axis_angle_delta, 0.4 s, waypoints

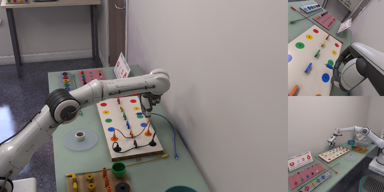R 709 344 70, 1 0 -100, 8 100 0, 0, tips 25 57 156, 28 75 157, 9 64 89, -14 61 80, -31 59 72. Base. Camera 309 -915 1002, 25 81 -53, 96 -27 4

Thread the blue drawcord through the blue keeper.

position: -1.9 -1.9 -4.3; rotation: 0.01 0.12 0.99 4.0; gripper: 0.1; thumb: 0.1 1.1 -0.6; index: 0.0 -0.9 -0.5; middle: 0.0 -0.1 0.0; ring: 0.0 0.0 0.0; little: 0.1 0.0 0.0
base: 0.0 0.0 0.0
